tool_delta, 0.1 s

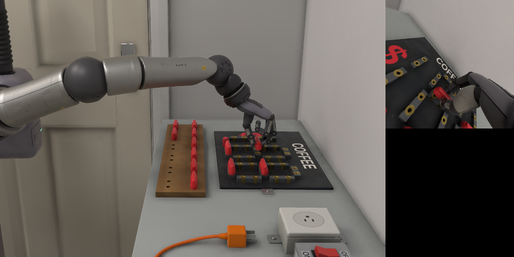R 159 395 1050, 2 100 0, 100 -2 -2, 9, tips 13 28 104, 20 49 105, 6 49 105, -8 36 47. Base. Camera 426, 0 33 94, 100 0 0

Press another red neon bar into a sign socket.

R499499504499499501491t503518493i498490496m499491496r500500500
